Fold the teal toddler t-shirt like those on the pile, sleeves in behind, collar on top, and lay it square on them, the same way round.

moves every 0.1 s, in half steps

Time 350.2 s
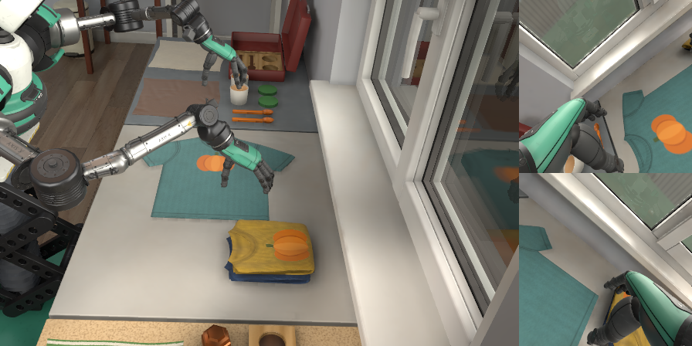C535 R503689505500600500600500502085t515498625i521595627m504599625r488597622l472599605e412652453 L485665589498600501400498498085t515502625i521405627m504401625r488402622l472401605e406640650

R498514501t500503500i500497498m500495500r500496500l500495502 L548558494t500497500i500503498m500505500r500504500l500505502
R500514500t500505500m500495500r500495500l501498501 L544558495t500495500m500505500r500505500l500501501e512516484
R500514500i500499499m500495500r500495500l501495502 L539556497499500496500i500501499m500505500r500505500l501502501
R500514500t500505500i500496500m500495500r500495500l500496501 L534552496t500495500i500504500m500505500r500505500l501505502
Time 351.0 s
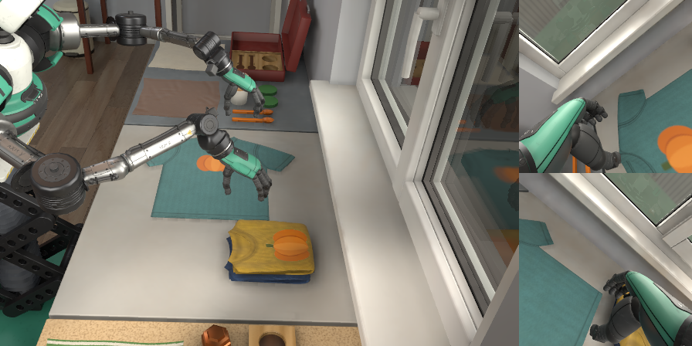C535 R503695505500600500600500501064t515508624i521587625m504587625r488586622l473588609e411655453 L499686587499600500400499498065t515493624i521413625m504413625r488414622l473411609e410648643

R498516499t500514499i500492500m500496500l500498500 L510542499t501484499i500508500m500504500
R498516501t500503500i500496500m500496500r500497500l500498500 L508540498t500497500i500504500m500504500r500503500l500502500
R500516500t500504500i500496500m500497500 L506538498t500496500i500504500
R500518500t500497500m500498500r500498500l500498500 L504536499t499504500i500501500m500503500r500503500l500502500
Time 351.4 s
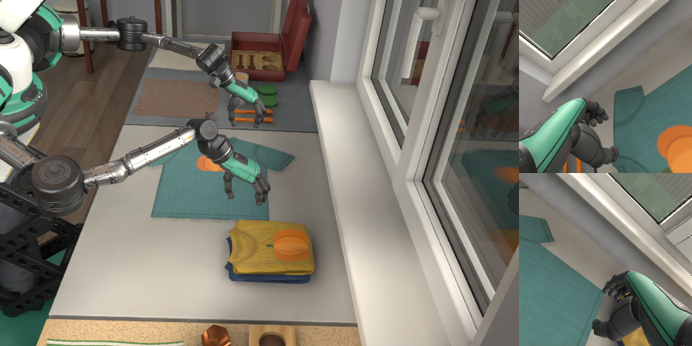C535 R503698505500600500600500501053t515515624i521581625m504583625r488583622l473585609e411656453 L501695587500600500400500498052t515485624i521419625m504417625r488417622l473415609e411651641

R499518498m500498500l500498500 L504534499
R498518501t500499500i500498500m500497500r500498500l500497500 L502532499t500501500i500501500m500502500r500502500l500502500e499506498
R500518500t500503500m500499500r500498500 L501528498t500497500i500502500m500501500l500502500
R498518501t500508500i500496500m500499500l500499500 L500524500t500492500i500504500m500501500
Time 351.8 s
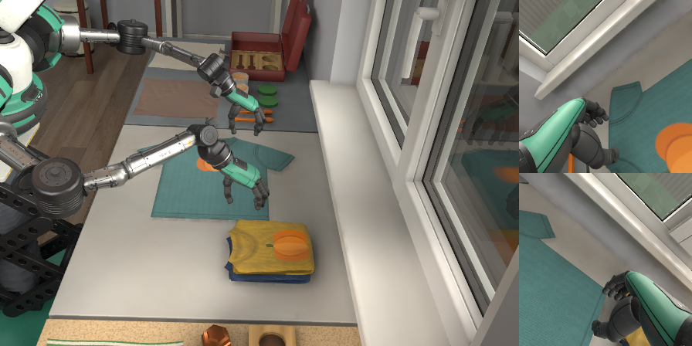C535 R503702505500600500600500501051t515514624i521579625m504581625r488581622l473582609e411658453 L502701587500600500400500498051t515486624i521420625m504419625r488419622l473418609e411653641

R500512500t499500500i501500500m500499500 L499518498t500500501i501500500m500501500
Rt500498500 Lt500502500
Rt500496500m500499500 Lt500504500i500498500
hold
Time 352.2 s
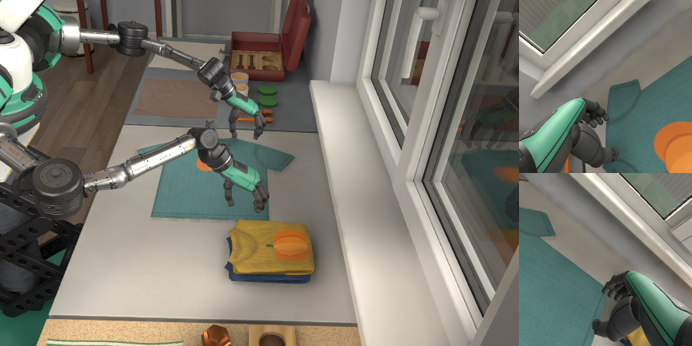C535 R503704505500600500600500501050t515515624i522579625m504580625r488580622l473582609e410658453 L502704587500600500400500498050t515485625i521421625m504420625r488420622l472418609e411654640

hold
hold
R498510501t500501500i499499500r500499500l500499500 L498510501t500499500r500502500l500501500
R498520499t500502500i499498500m500498500r500498500l500498500 L498518501t500498500i500502500m500503500l500502500
R498524499t500505500m500499500e498502499 L498524499t500496500m500501500r500502500
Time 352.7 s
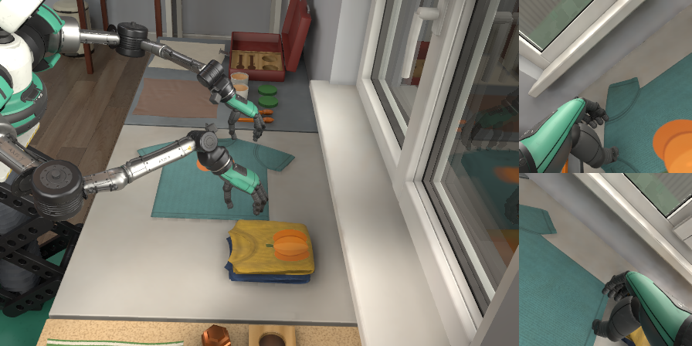C535 R503706505500600500600500501048t515516624i521578625m504579625r488579622l473580609e410659453 L502706587500600500400500498048t515484625i521421625m504422625r488421622l472420609e410655640

R499520498t500502500i500498500m500498500r500498500l500498500 L498520499t500498500m500502500r500502500
R502516499t500503500i500498500 L498518499t500497500i500502500l500501500
R500518500t500507499i500495499m500497499 L498516501t500492499i500504500m500503500
R500512500t500499500i500499500m500499500 L500512500t500501500i500501500m500501500
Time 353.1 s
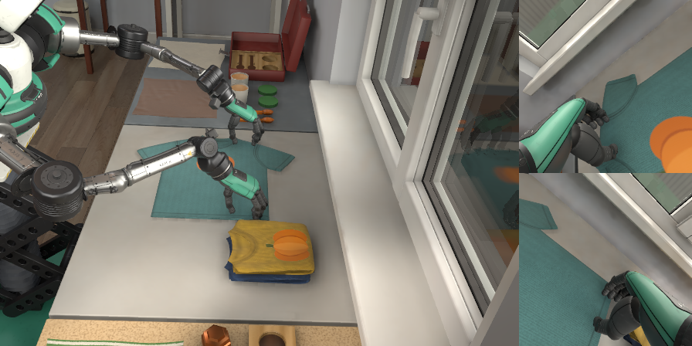C535 R503710505500600500600500501039t515521624i521574625m504576625r488578622l473579609e410660453 L501710586500600500400500498040t515479624i521425625m504424625r488423622l472421609e410657640

R500510500 L500510500t500502500
R500508500 L500508500
R498506501 L500506500
R498506501i500501500 L500504500
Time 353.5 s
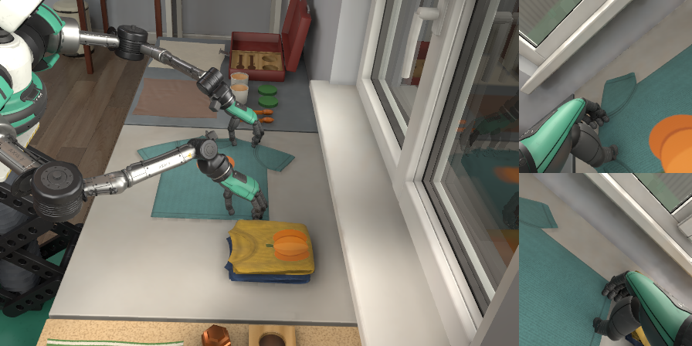C535 R503711505500600500600500501042t515518624i521575625m504576625r488578622l473579609e410660454 L501711586500600500400500498044t515482624i521424625m504423625r488423622l472421609e410657640

R498508501i501502500 L500504500
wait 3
Rm499500501 Lt500501500
Rt500498501
Ri500502501
R498506499500500500500 L500502500
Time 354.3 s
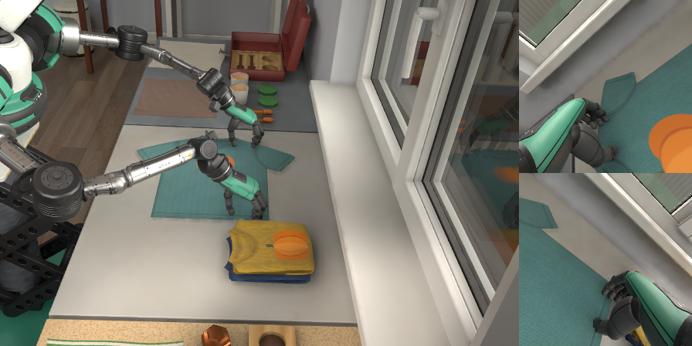C535 R503711505501600500600499501043t515518625i521576626m504576625r488578622l473579609e410660454 L501712587500600500400500498044t515483624i521424625m504423625r488423622l472421609e410658640

Rm500501500 L500504500499500498500
R498506499499500498500t501497500
Ri500501500 L500504500501500498500
hold
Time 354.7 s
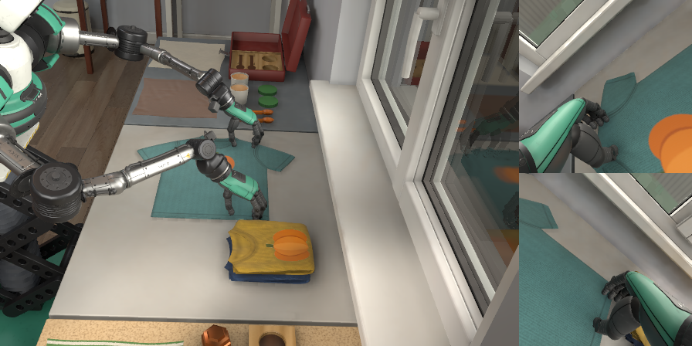C535 R503711505502600500600498502043t515518625i521577626m504577625r488578622l473579609e410661453 L501712586502600500400502498044t515483624i521424625m504423625r488423622l472421609e410658640

Ri500501499
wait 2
Rt500499500i500498500m500498500r500497500l500498500 Lt500498500i500502500m500502500r500502500l500502500
Rt500505499r500494500l500495500 Lt501494500i500503500r500506500l500506500
Rt501511498i500495499m500497499 Lt501488498i500506499m500503499l500506500
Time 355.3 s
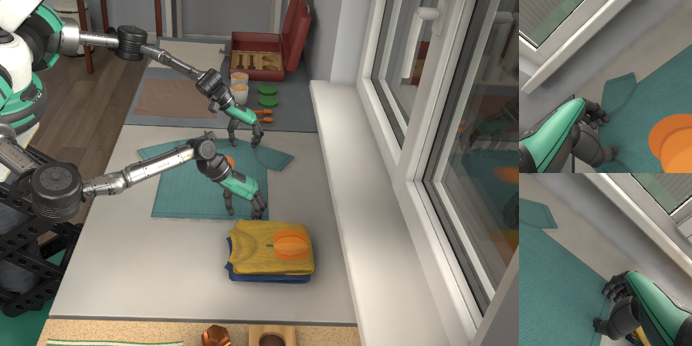C535 R503711505502600500600498502042t515519624i521576625m504575625r488575622l472577609e410661453 L501712586501600500400501498042t515482624i521425625m504425625r488425622l472423609e410658640

Rt501516497i500493499m500496499l500496500 L500504500t501484497i500508499m500504499r500505500l500505500
Rt501516497i500492499m500495499r500498500l500497500 L500504500t501486497i500508499m500505499r500504500l500504500
Rt501515496i500491499m500494499r500497500l500497500 Lt501491498i500506499m500504500r500504500l500504500
Rt501508498r500496500l500496500 Lt500497500m500503500r500504500l500504500
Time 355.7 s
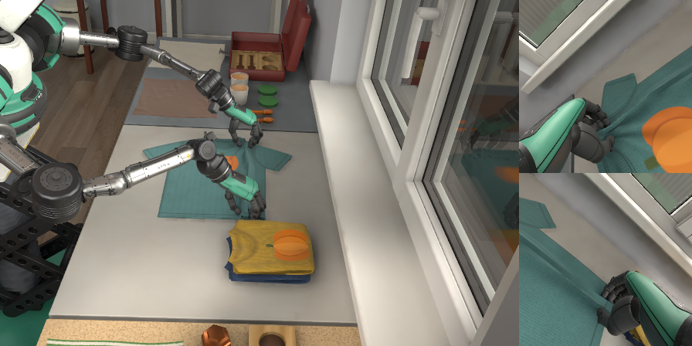C535 R503711505502600500600498502017t516536621i521568624m504570624r488571622l472572609e409661453 L501712586502600500400502498019t516466621i521434624m504430624r488431622l472429609e410658640

Rt500500501i500497500m500497500r500495500l500496500 Lt499502501i500501500r500504500l500504500
Rt499496502m500499501r500496500l500496500 Lm500502500
Rt499494502i500501501r500496500l500497500 Lt499504502r500503500l500502500
Rt500500501i500498500m500498500l500497500 Lt500498500i500502500m500502500l500502500
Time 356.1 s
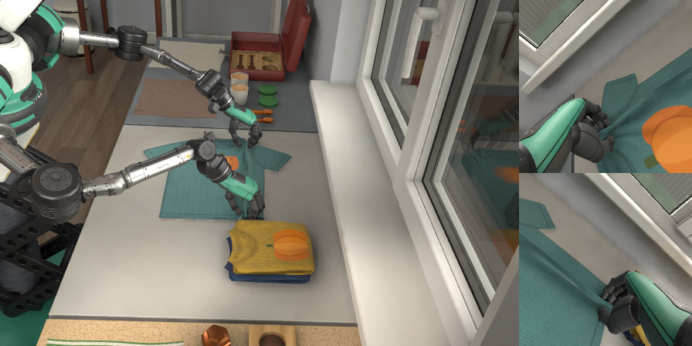C535 R503711505502600500600498502015t516536622i521565624m504567624r488565622l472567609e409661453 L501712586502600500400502498019t516467623i521434624m504432624r488435622l472433609e410658640

Rm500498500 Lt501492498i500505499m500503500
Rt501508498i500495499m500496500r500498500l500498500 Lt501484495i500509498m500506499r500502500l500502500
Rt501513495i499492498m500495499l500498500 Lt501484495i500510498m500506499
Rt502519492i499488497m501493499r500498500l500498500 Lt502482492i500512496m500507498r500503500l500503500
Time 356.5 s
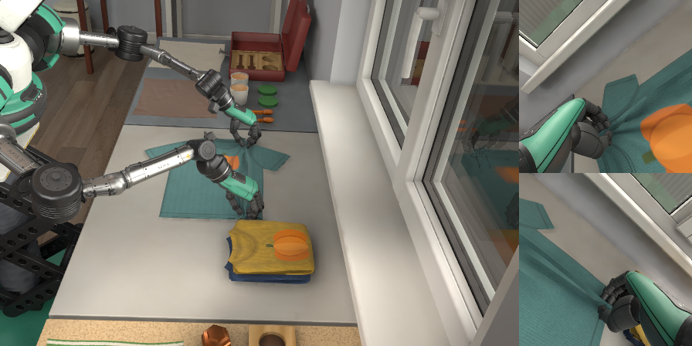C535 R503711505502600500600498502005t516542621i521561623m504563624r488563622l472565609e409661453 L501712586502600500400502498002t516456620i521441623m505437624r488438622l472436609e410658640

Rr500498500l500498500 Lt502487494i500510497m500506499r500503500l500503500
Rt502516492i500489496m500494498r500497500l500498500 Lt502484492i499512496m500506498r500504500l500504500
Rt502518491i500487495m500494498l500497500 Lt502483492i499513496m500506499
Rt502518491i500486495m500494498r500497500 Lt502482491i499514495m500506498r500503500l501503500
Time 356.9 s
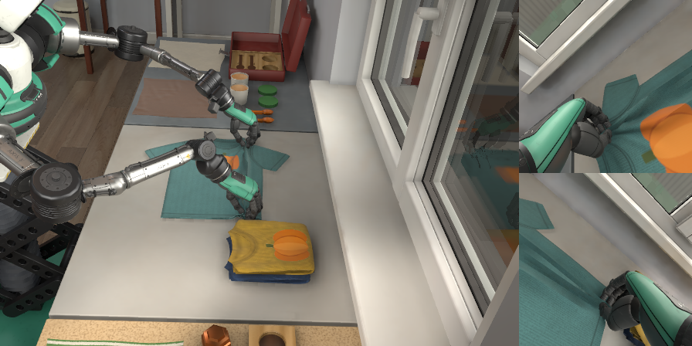C535 R503711505502600500600498502000t516545620i521560624m504560623r488560622l472562609e409661453 L501712586502600500400502498000t517455620i521441624m504440623r488441622l472439609e410658640

Rt502519491l501498500 Lt502481491i499515495m500506498
Rm500494498l501498500 Lm500507498r500502500l500502500
Ri499485495m500493498r500499500 Lt502480490i499516494r500502500l500502500
Rt502519490i499484495r500498500l500498500 Li499517494m500507498r500502500l500502500
Rt502520490 Lt503479489m500507497r500502500l500502500
Ri499483494m501492497l500498500
Rt502521489r500499500 Lt503478489i500518493m501507497r500502500l500501500
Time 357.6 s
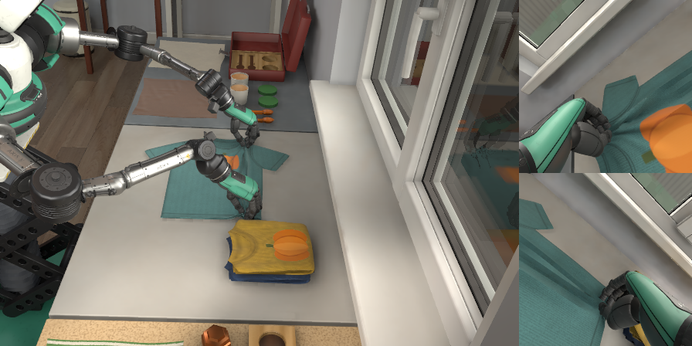C535 R503711505502600500600498501000t517545621i522560625m504558624r488556622l473558609e409661453 L501712586502600500400502499000t516456621i519442625m504443624r488446622l472444609e410658640

Rt502522489r500499500 Ll500501500
R500502500m500492497 L501502502t503477489m501507497
R500498500r500499500 L501496502m500508497l500501500
R500490500i498482493l500499500 L501488502i501519493l500501500
R498484501t502523488m500491496r499499500 L500480500t504477488r500501500
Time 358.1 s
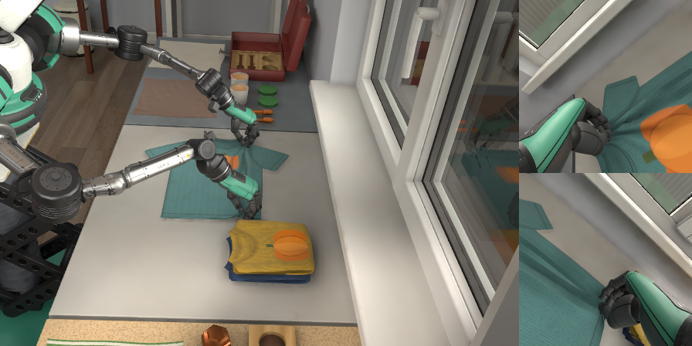C535 R503711505502600500600498502000t517545621i522560625m504558625r488555622l473557609e409660453 L501711586501600500400501498000t516455621i519441625m504444625r488447622l472445609e410658640

R498476501 L500472500m501508496l500501500
R498474499r500499500l500499500 L500468500t503476487i499520492m501508497r500502500l500501500
R499470498 L500468500
R498470499501500496500 L498468499499502496500t502475487l500501500
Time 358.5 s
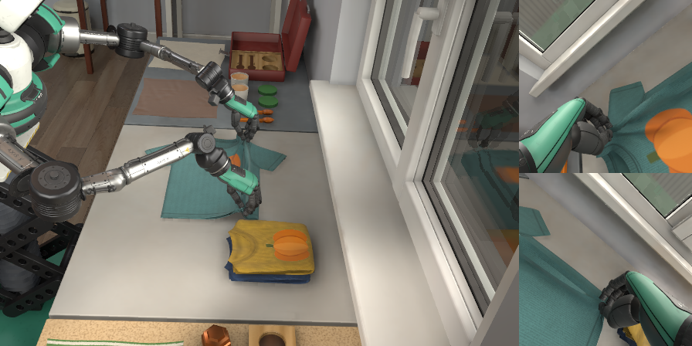C535 R502706505502600500600498501000t517545621i522560625m504558625r488554622l473556609e409659452 L501706587502600500400502498000t517456622i522442626m504446624r488449622l472446609e410656641

R498466501500500494500 L498466499500500494500
R496464501500500492500 L498460501500500492500l500501500e496484514
R496458501501500489500 L498456501499500490500i498520491m500508496r500501500e496482514
R496458499501500489500i498481493 L496454501499500490500
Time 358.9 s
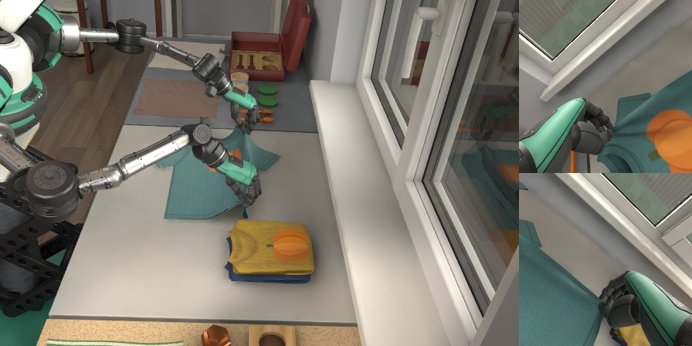C535 R502699505507600500600493501000t517545621i522560625m504558625r488554622l473555609e408657450 L501698586507600500400507499000t518455622i524442626m504446624r488449622l472447609e409653643

R498452499502500491500 L496454499502500491500t501475486
R498450499500500492500e497480489 L496450501502500491500t503480489i492517493l500501500
R498446499500500492500r500499500 L498446499502500491500t503484491i492513494
R496444499500500492500m501491496 L496444501500500492500t503492496
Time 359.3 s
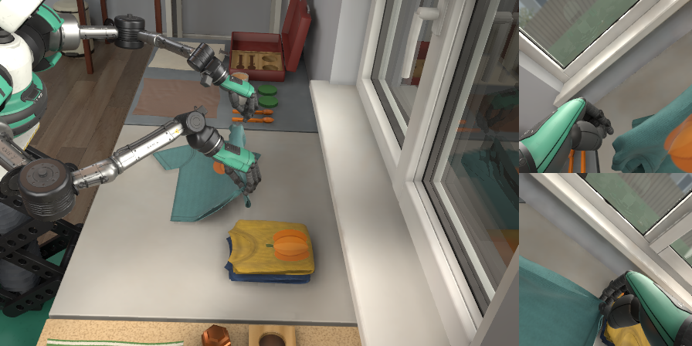C535 R502690505513599500599487501000t516545621i520560626m504557625r488554622l473555609e408654448 L501690587513599500401513499000t514439615i522452622m504450622r488450622l472448609e408650645

R496440501502500491500 L496442499499500490500i499510495r500501500
R498438499501500489500 L496438501499500490500
R498434501499500490500 L496434499502500491500
R498430501500500492500l500499500 L496432499502500491500r500498500l501499500e498474507
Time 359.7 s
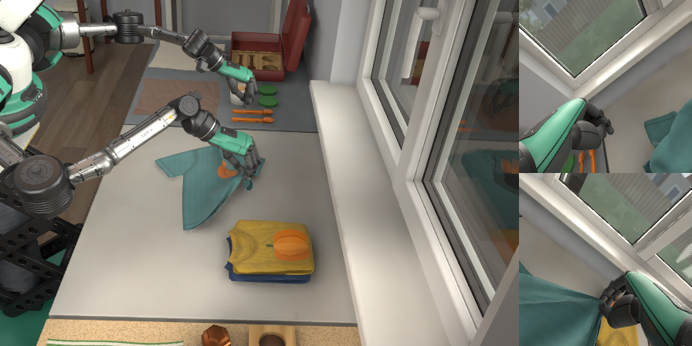C535 R501677505520598500598480501000t517545621i520560626m504557625r488553622l473555609e407651446 L500676587520598500402520499000t514439615i522453622m504450623r488451622l472448609e407647647

R496432501500500492500 L496434499500500492500e498474507
R498456501 L498458501
R498482501 L498484501499500498500t502500500i499505497m501502499
R500498500 Lt501507505i499501499m501500501
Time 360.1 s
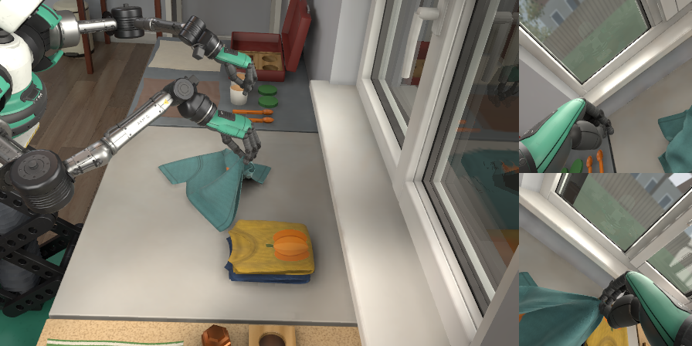C535 R501667505524597500597476502000t517545621i520560626m504557625r488553622l472554609e407648446 L500667586524597500403524498000t515439615i522453622m504450623r488449622l473447609e407644648

L500500500t500515508i500496501m500497502
Lt499519509i500494501m500496502
Lt498518508m500497501
Li501496501
Lt498518507i501497502m500498501
L501502496t497519507i502498502
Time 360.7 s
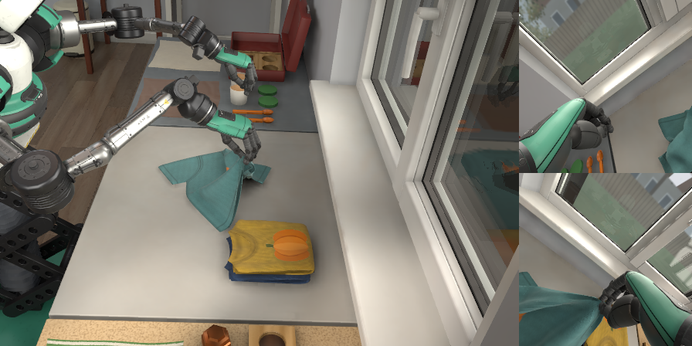C535 R501668505524597500597476502000t517545621i520560626m504557625r488553622l472554609e407648446 L500667586524597500403524498000t515440617i523449622m504449624r488449622l473447609e407644648

L510516478501504504500t497520506i502496502m500497501r499499500l499498500
L521532458502506508500t496523507i502494503m500495502r499496500l499495500
L526540448501508510500t496527507i502488503m499491502r500493500l500493500
L526540448500508508500t496524507i502491503m499492502l500494500
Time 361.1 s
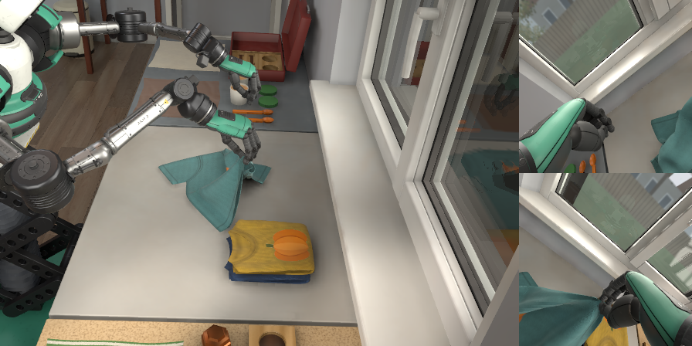C535 R501668505524597500597476501000t517545621i520560626m504557625r488553622l472554609e407648446 L503673580520598500402520502000t515446618i525447625m504448624r487445622l472443609e411645642

L524540453500508508500t496526506i501488502m499492501r500492500l499491500
L522540456500508508500t499508501i500497500m500496500r500497500l500496500
L522540460500508508500t501508500i498494499m501492500r500493500l500493500
L520538463500510508500t502501500i498499499m501496500r500498500l501498500
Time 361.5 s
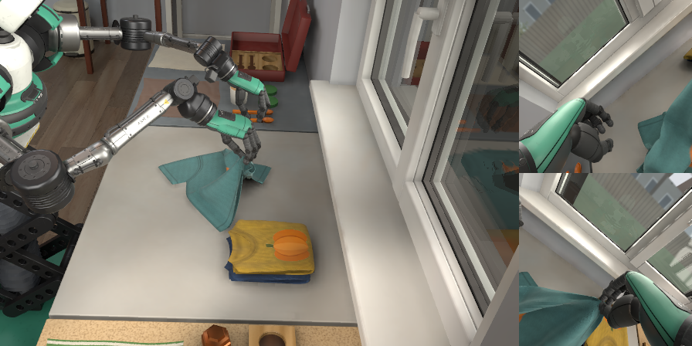C535 R501668505524597500597476502000t517545621i520560626m504557625r488553622l472554609e407648446 L508681571513599499401513508018t511470624i525437626m503438625r488438622l472436609e416648632

L519536465500508508500t502506500i498494500m501493500r500493500l500493500
L517536468500508508500t501502500i498497500m500497500r500496500l500497500e514502462
L515536473500508508500t501507500i498492500m500492500r500492500l500492500
L514534477500508506500t501503501i499498500m500497500r500497500l500497500
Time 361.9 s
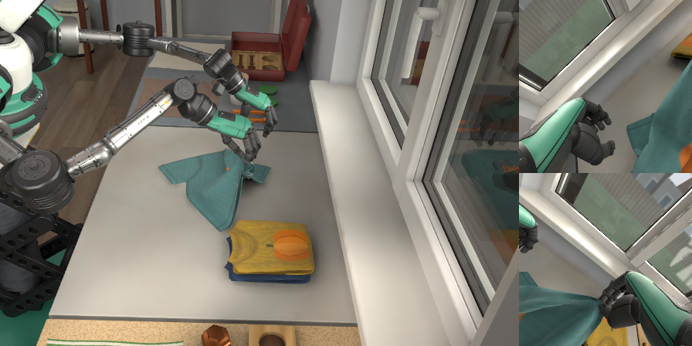C535 R501668505524597500597476502000t517545621i520560626m504557625r488553622l472554609e408648446 L511689564507600499401507514028t513475624i523431626m504432625r487431622l472429609e419648624

L512534478500508506500t501505501i499496500m500496500r500495500l500495500
L511534480501506504500m500498500
L509534483501506502500t501502500i499498500
L508532485501506502500
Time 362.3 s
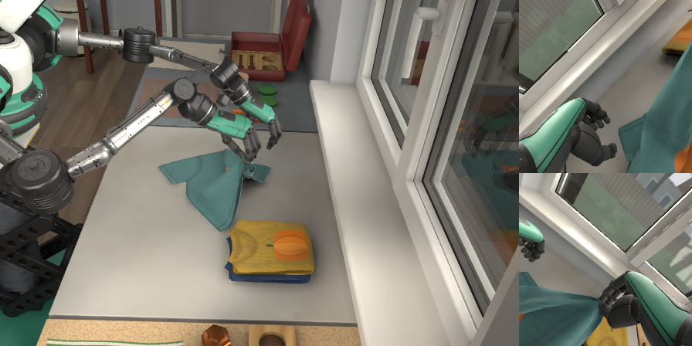C535 R501668505524597500597476502000t517545621i520560626m504557625r488553622l472554609e408648446 L513695560503600499402503519037t514479624i522427626m504428625r487427622l472425610e420651618

L507532488501506504500m500499500
L506530486501506504500
L505532490501506502500
L504528493501506502500
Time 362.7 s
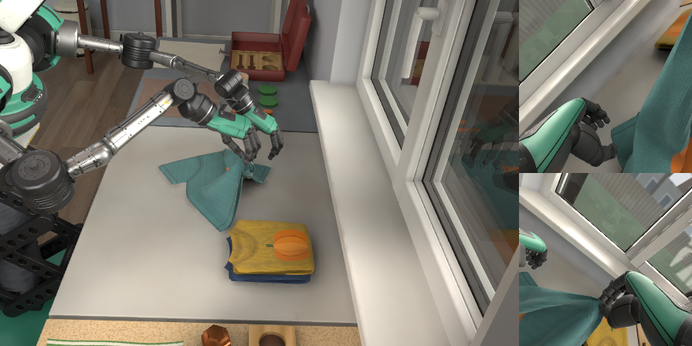C535 R501668505524597500597476502000t517545621i520560626m504557625r488553622l472554609e407648446 L514702557501600500403501523038t515479624i521427626m504427625r487426622l472425610e421653613

L503518497
hold
hold
hold
hold
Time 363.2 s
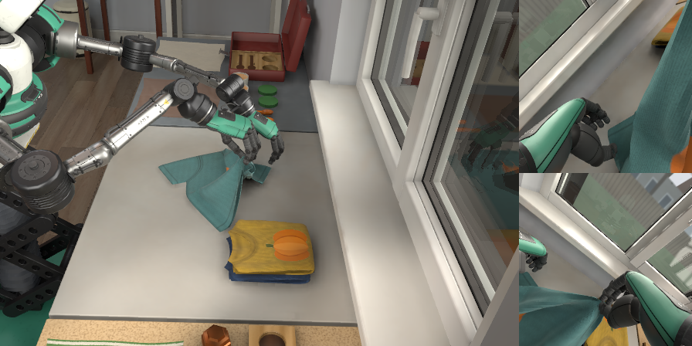C535 R501668505524597500597476502000t517545621i520560626m504557625r488553622l472554609e407648446 L515704557500600500403500525038t515479624i521427626m504427625r487426622l472425610e421654611

L496510499
L491522498
L491526497
L493522498
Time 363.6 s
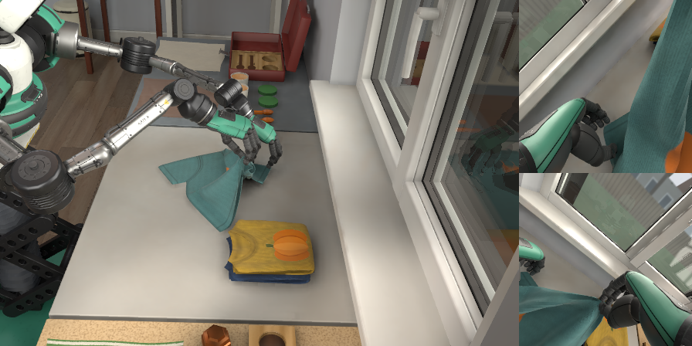C535 R501668505524597500597476502000t517545621i520560626m504557625r488553622l472554609e407648446 L514708557500600500403500524038t515479624i521427626m504427625r487426622l472425610e421656612

L498516499
L498516501
L500514500
L498512499
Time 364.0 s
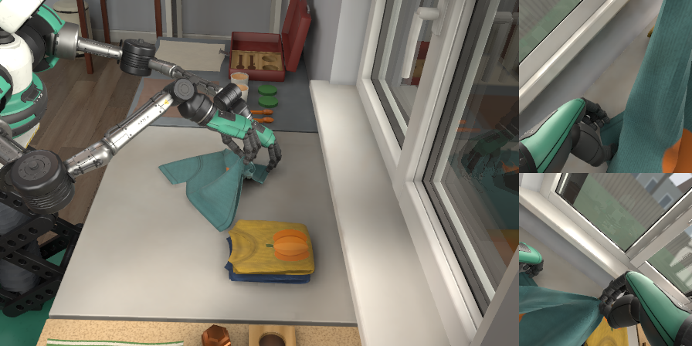C535 R501668505524597500597476502000t517545621i520560626m504557625r488553622l472554609e407648446 L513712557500600500403500524038t515479624i521427626m504427625r487426622l472425609e420657612

L499508498
L500504500
L500504500
hold
Lt501500500
hold
Li500499500
Lt501498500i500502500m500501500r500504500l500504500
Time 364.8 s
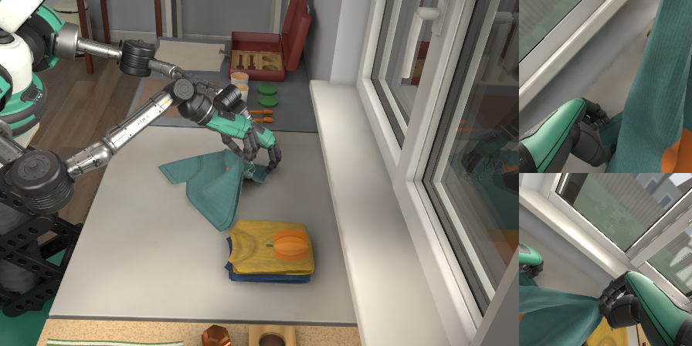C535 R501668505524597500597476502000t517545621i520560626m504557625r488553622l472554609e407648446 L513712556500600500403500525038t515480624i521427625m504427625r487426622l472425609e420657611

Lt501493499i500504499m500502499r500506500l500506500
Lt501488498i500506499m500503499
Lt501488498i500506499m500503500r500504500l500504500
Lt501488497i500507499m500504500
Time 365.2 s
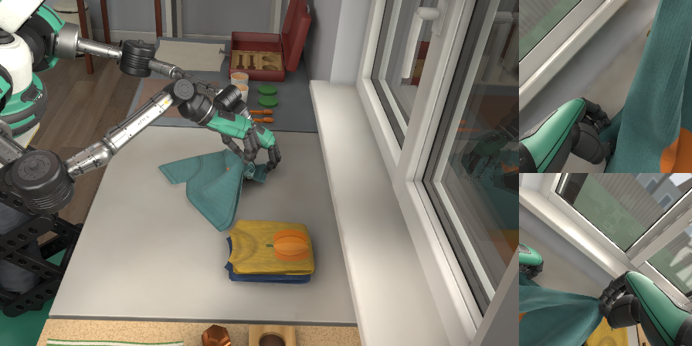C535 R501668505524597500597476502000t517545621i520560626m504557625r488553622l472554609e407648446 L513712556500600500403500525024t516470623i521433625m504430624r487432622l472431610e420658611

Lt501491498i500507499m500504500r500503500l500503500
Lt500492498i500506499m500505499r500503500l501503500
Lt500494499i500505499r500504500l501504500
Lt500495499i499504499m500504500r500504500l500504500
